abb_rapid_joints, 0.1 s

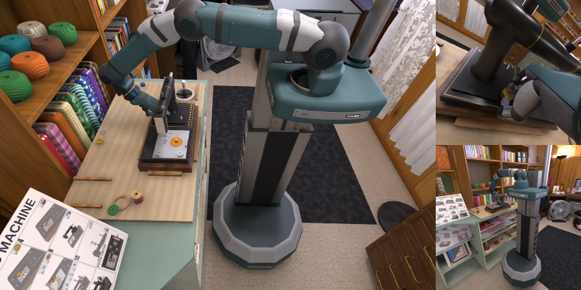R joints 101 79 52 89 -169, -45 -496 951, -11 8 -99, 33 94 3, 12, tips 18 27 106, 19 65 108, 6 43 72. Torso joints 838. Base. Camera 662 -268 1606, -66 1 -75, -1 100 2
MoveAbsJ [100.6,78.6,51.9,89.1,-168.9], vmax, fine, tool0;
g_MoveTo 12.1;
Set_thumb [17.6,27.0,106.1];
Set_index [19.0,64.8,107.9];
Set_middle [6.5,43.5,71.8];
Set_torso [837.5];
Set_base [0.0,0.0,0.0];

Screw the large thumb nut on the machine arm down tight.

MoveAbsJ [100.8,78.7,51.7,89.3,-169.0], vmax, fine, tool0;
g_MoveTo 0.0;
Set_thumb [17.6,39.0,101.1];
Set_index [20.0,51.8,100.9];
Set_middle [6.5,43.5,68.8];
